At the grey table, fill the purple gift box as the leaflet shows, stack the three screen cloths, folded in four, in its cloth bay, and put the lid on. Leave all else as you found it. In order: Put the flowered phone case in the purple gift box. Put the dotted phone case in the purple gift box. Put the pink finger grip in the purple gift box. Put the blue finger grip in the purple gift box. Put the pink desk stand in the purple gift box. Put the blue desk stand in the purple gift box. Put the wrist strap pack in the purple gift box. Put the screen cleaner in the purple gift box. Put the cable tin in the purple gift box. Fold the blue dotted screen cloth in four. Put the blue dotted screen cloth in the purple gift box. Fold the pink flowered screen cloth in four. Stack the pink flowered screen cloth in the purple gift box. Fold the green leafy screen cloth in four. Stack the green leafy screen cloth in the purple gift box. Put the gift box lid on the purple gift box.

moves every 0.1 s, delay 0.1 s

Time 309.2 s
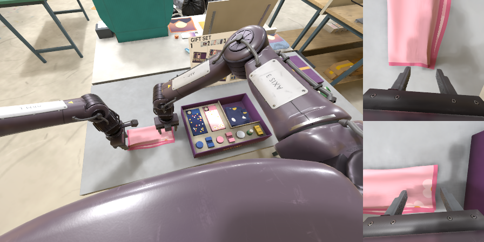C560 R476670331498600499597502524072e534551325 L426664312500600500524500403055e382551271 E486560

R501504499
R501502499
hold
R501500499
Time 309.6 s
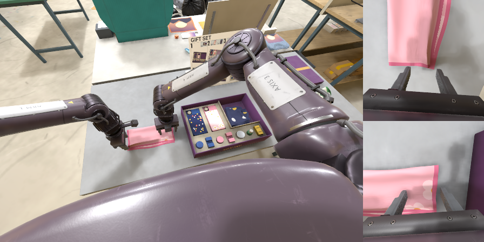C560 R476672331498600499597502524072e534553325 L426664312500600500524500403055e382551271 E486560

hold
R501501500
hold
R502500499500500500495
R501500499
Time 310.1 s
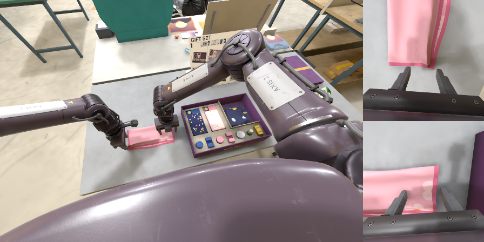C560 R476672332498600499597502524072e534553325 L426664312500600500524500403055e382551271 E486560

R501500499
R501501499
R501501499500500500494
R500501499
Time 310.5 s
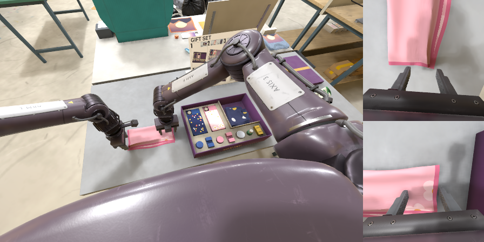C560 R476673331498600499597502524067e533553325 L426664312500600500524500403055e382551271 E486560

R500501499500500500495
R499501498
R498502498500500500495
R498502498
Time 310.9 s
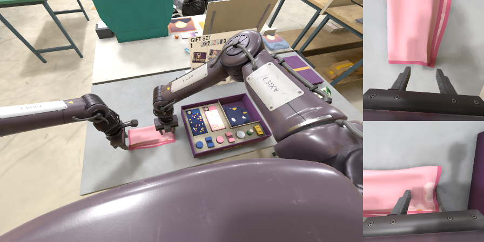C560 R476673332498600499597502524056e533554325 L426664312500600500524500403055e382551271 E486560

R499502498500500500495
R498502498
R498502498500500500495
R498502498
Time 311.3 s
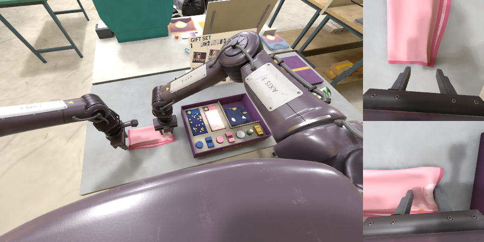C560 R474673331497600499597503524045e532554325 L426664312500600500524500403055e382552271 E486560

R499502498500500500495
R498502498
R498502498500500500495
R498502497
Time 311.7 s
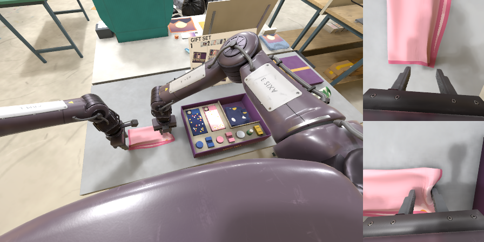C560 R473673331497600499597503524035e532554324 L425664312500600500524500403055e382552271 E486560

R499502497500500501500
R498502497
R498502498
hold
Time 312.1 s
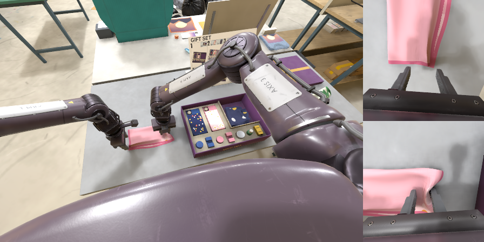C560 R472673331496600499597504524030e531554324 L425664312500600500524500403055e382551271 E486560

R499502498
hold
hold
R500500498
R500498498500500500493
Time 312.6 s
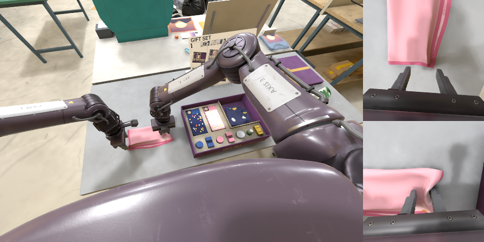C560 R471673331496600499597504524030e531555324 L425664312500600500524500403055e382551271 E486560

R501496499500500498500
R503495500501500496490
R504496500501500497490
R504498500500500499490
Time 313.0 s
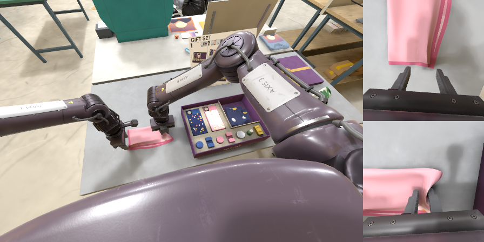C560 R472671330499600500597501524016e530554324 L426664312500600500524500403055e382551271 E486560

R504499500500500500492
R504499500500500500495
hold
R502499499
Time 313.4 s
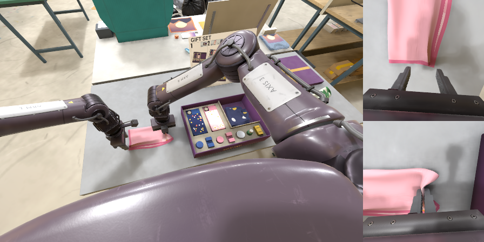C560 R473671331500600500597500524004e530553324 L426664312500600500524500403055e382551271 E486560

R502499499
hold
R502500500500500500490
hold
R501499499
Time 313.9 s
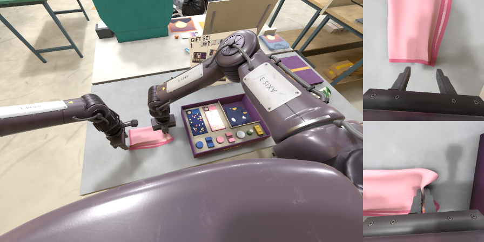C560 R473671331500600499597500524004e530553324 L426664312500600500524500403055e382551271 E486560

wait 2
R500494499
R499489498
R497484498
R496480498
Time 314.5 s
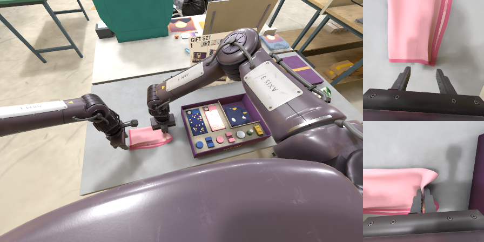C560 R473669331500600500597500524004e531552324 L426664312500600500524500403055e382551271 E486560

R495478498
R496479498
R497484498
R498489498
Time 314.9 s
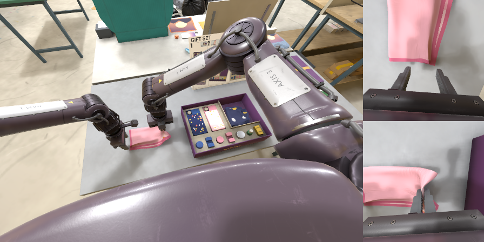C560 R470660330500600500597500524004e531547324 L426664312500600500524500403055e382551271 E486560

hold
R501498499
hold
hold
R500491499
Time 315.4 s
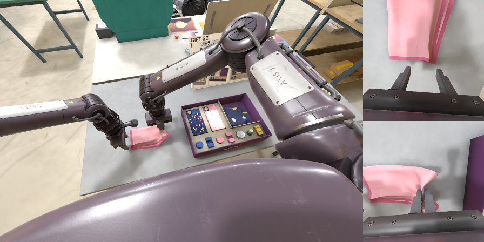C560 R470657330500600499597500524004e531545324 L426664312500600500524500403055e382551271 E486560

R498481499
R496474498
R496470498e500481498
R496466498e499479497
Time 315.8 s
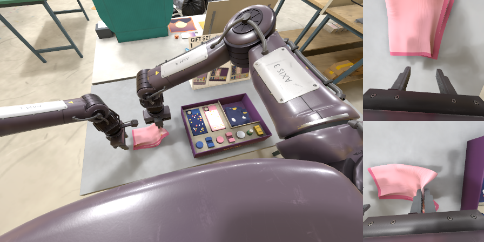C560 R469652329500600500597500524004e532541324 L426664312500600500524500403055e382551271 E486560

R496465498
R497465498
R499465499
R502464500
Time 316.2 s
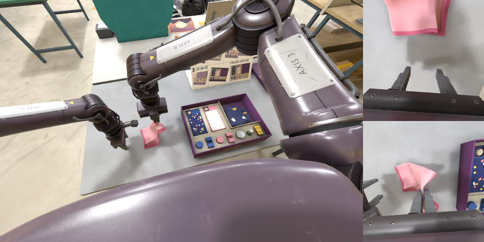C560 R466636329500600500597500524004e533532323 L426665312500600499524500403055e382552271 E486560

R505464500
R508465501
R509465502
R509465502e510480493
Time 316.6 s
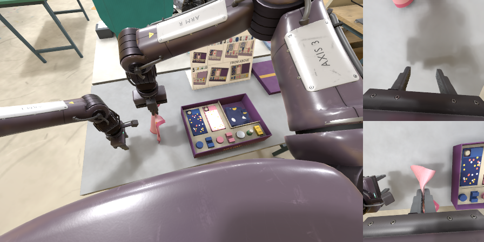C560 R468620329500600500597500524004e537524321 L426665312500600499524500403055e382552271 E486560

R510466502e508475490
R511467502e509473488
R513469502e511479490
R517475503e515487493
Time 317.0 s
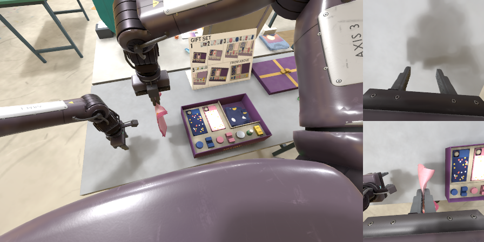C560 R471606331500600500597500524004e542513317 L426665312500600500524500403055e382552271 E486560

R522481505
R528489506
R532494507
R535497508
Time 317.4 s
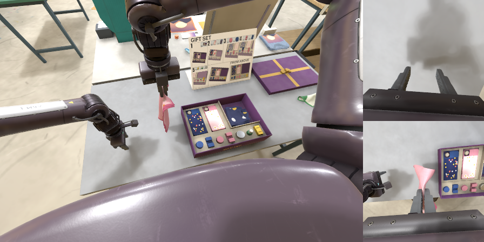C560 R479596333500600499597500524004e551508315 L426665312500600500524500403055e382552271 E486560

R536499508
R536500507
R535500508e526500494
R535500508e524500493
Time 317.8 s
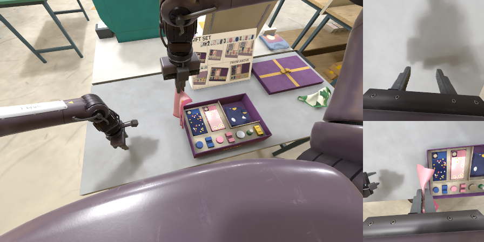C560 R495595337500600499597500524004e565509313 L425664312500600500524500403055e381551271 E486560

R535500508e524502493
R536499508
R535499508
R535500507
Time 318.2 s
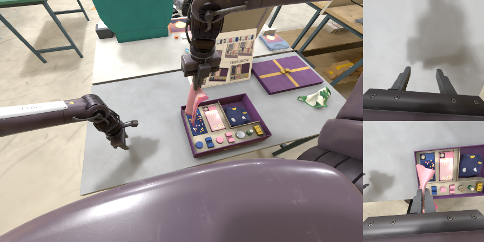C560 R511596341500600499597500524004e577510309 L425665312500600500524500403055e381552271 E486560

R535500507
R535499508
R535499508
R534499507e516503489
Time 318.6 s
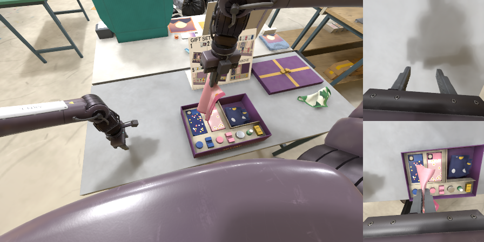C560 R526596345500600499597500524004e587512304 L425665312500600499524500403055e381552271 E486560

R535499507
R535500508
R534501508
R534501508
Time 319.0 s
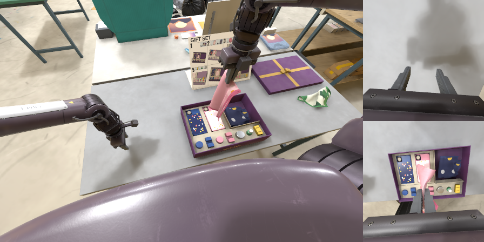C560 R542596349500600499597501524004e595515299 L425664312500600500524500403055e381552271 E486560

R534501508
R534502507e509505493
R534503507e508504493
R534503508e507505495
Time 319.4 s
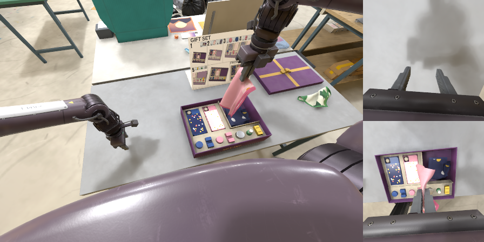C560 R557597353500600499597501524004e601518295 L425664312500600499524500403055e381552271 E486560

R534503508e505504496
R534505507e504504497
R533507507e504505498
R531510507
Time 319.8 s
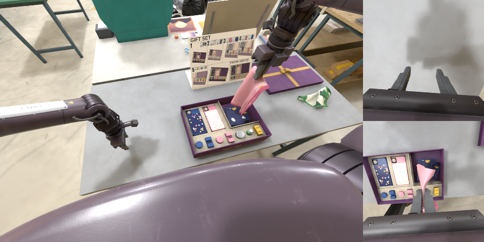C560 R572599357500600499597501524004e605521292 L425664312500600499524500403055e381552271 E486560

R529514506
R524516504
R518517503
R510515501
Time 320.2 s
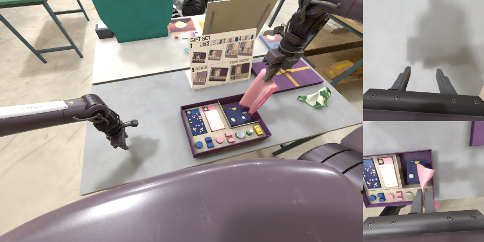C560 R585605361500600499597501524004e607525291 L425665312500600499524500403055e381552271 E486560

R504512499e501509503
R501506499e501508503
Re499503503
hold
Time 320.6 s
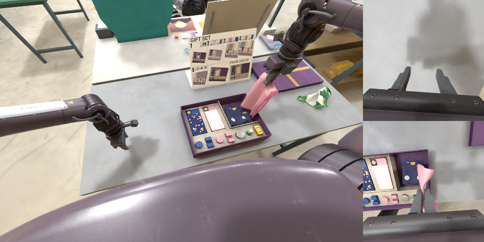C560 R589611361500600499597500524004e608529291 L425665312500600499524500403055e381552271 E486560

hold
hold
hold
hold
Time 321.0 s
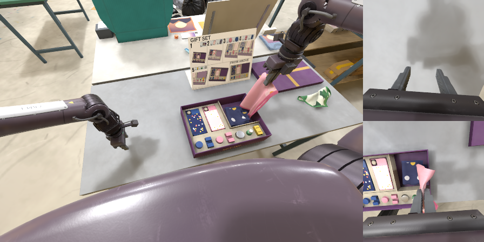C560 R588611361500600499597500524004e608529292 L425665312500600499524500403055e381552271 E486560

R498499498
hold
R498498498
R499498498
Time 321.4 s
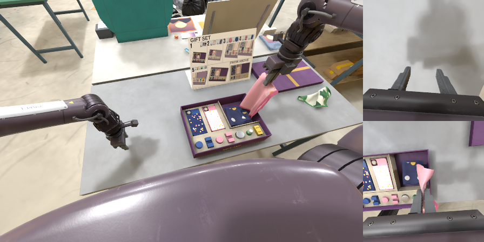C560 R588611361500600499597500524004e608529292 L425665312500600499524500403055e381552271 E486560

hold
hold
hold
hold
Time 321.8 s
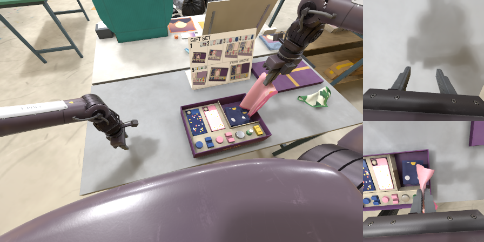C560 R588611361500600499597500524004e608529292 L425665312500600499524500403055e381552271 E486560

hold
hold
hold
hold
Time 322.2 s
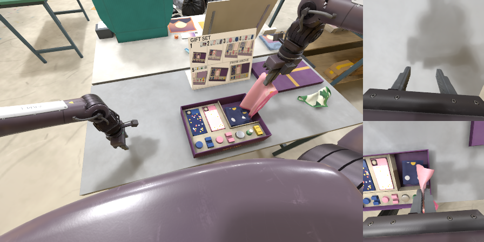C560 R588611361500600499597500524004e608529292 L425665312500600499524500403055e381552271 E486560

hold
hold
R501500499500503500500
R503502499500506500500
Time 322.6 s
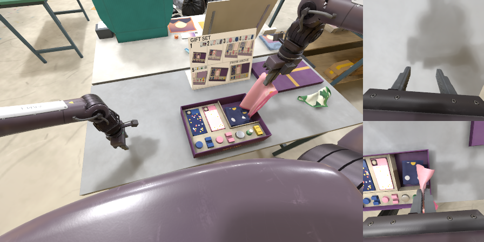C560 R588611361500600499597500524004e608529292 L425665312500600499524500403055e381552271 E486560

R504503500500508500500
R504504501501508500500
R502506501501507500500
R500508499500506500500
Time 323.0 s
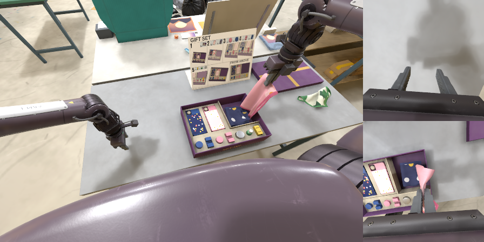C560 R590613362500600499599500514004e608530292 L425665312500600499524500403055e381552271 E486560

R496510498e498505505
R492511497e499508505
R490511496500499500500e498505505
R489510496e498504504
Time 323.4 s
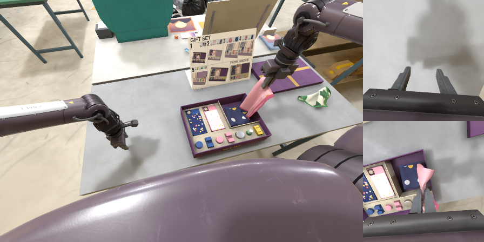C560 R589618362500600499600500509004e609532293 L425665312500600499524500403055e381552271 E486560

R488510495501499500500e498506505
R488510495500498500500e498505505
R488509495
R488509496500499500500
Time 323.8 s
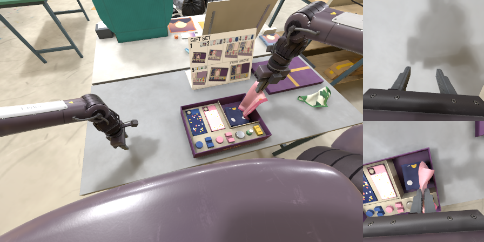C560 R584623361500600499599500511004e609535294 L425665312500600500524500403055e381552271 E486560

R488509496501499500500
R488509495501498500500
R488510495500498500500
R488510496e495505508
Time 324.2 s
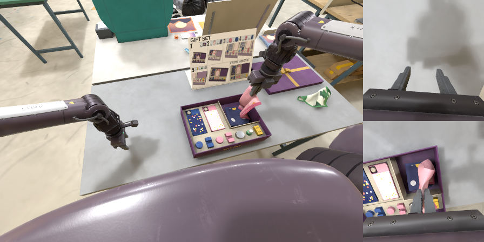C560 R579627359500600500599500513004e608536295 L425665312500600499524500403055e381552271 E486560

R488510496500499500500e496507507
R489510496500498500500e496503506
R488509496
R488509495500498500500
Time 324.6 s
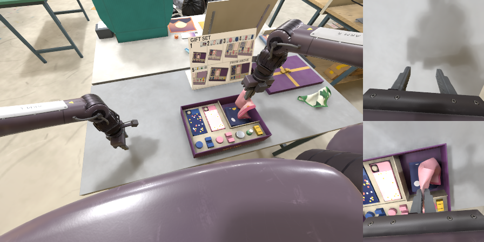C560 R574632358500600499599500516004e607538297 L425664312500600499524500403055e381552271 E486560

R488510495
R489510496500499500500e497509506
R489510496501498500500e496507506
R489510495e494502507
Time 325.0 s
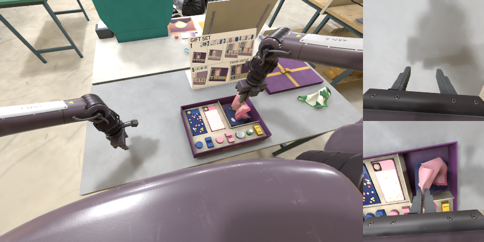C560 R569637357500600499598500518004e606540299 L425665312500600500524500403055e381552271 E486560

R488509496500498501500e492502509
R488510496e494504508
R489510496500498500500e495507507
R489510496e495509507
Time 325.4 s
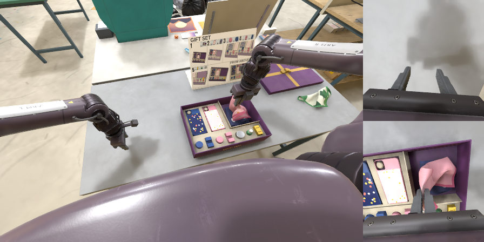C560 R564642356499600499598501521004e604541301 L425664312500600500524500403055e381552271 E486560

R490509496501499500500
R491507496501499500500
R493505497500499500500
R495503498500499500500
